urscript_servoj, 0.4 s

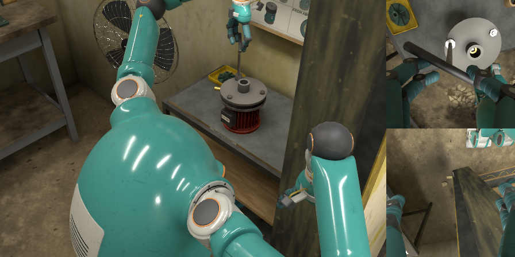R joints -46 97 115 134 -41 115 147, 182 -344 301, 0 0 -100, 0 100 0, 126, tips 0 -75 146, 12 74 147, -12 74 147. L joints 130 79 -87 85 -66 106 -63, 495 317 311, -1 1 -100, -14 -99 -1, 42, tips 0 31 145, 12 -33 147, -12 -23 145. Torso joints 438. Base. Camera -272 -660 1024, 38 64 -66, 85 -53 -3
servoj([-0.8007, 1.6937, 2.0100, 2.3324, -0.7215, 2.0022, 2.5647]) # right
rq_move(0) # right
set_thumb([0.000, -0.075, 0.146]) # right
set_index([0.012, 0.074, 0.147]) # right
set_middle([-0.012, 0.074, 0.147]) # right
servoj([2.2775, 1.3841, -1.5130, 1.4819, -1.1579, 1.8469, -1.0934]) # left
rq_move(170) # left
set_thumb([0.000, 0.031, 0.145]) # left
set_index([0.012, -0.033, 0.147]) # left
set_middle([-0.012, -0.023, 0.145]) # left
set_torso([0.438])
set_base([0.000, 0.000, 0.0000])

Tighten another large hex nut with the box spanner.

servoj([-0.8007, 1.6934, 2.0103, 2.3334, -0.7207, 2.0020, 2.5655]) # right
servoj([2.2657, 1.3866, -1.4935, 1.4824, -1.1651, 1.8559, -1.2324]) # left
rq_move(193) # left
set_thumb([0.000, 0.027, 0.144]) # left
set_index([0.012, -0.028, 0.146]) # left
set_middle([-0.012, -0.027, 0.146]) # left
set_base([0.000, 0.000, -0.0003])
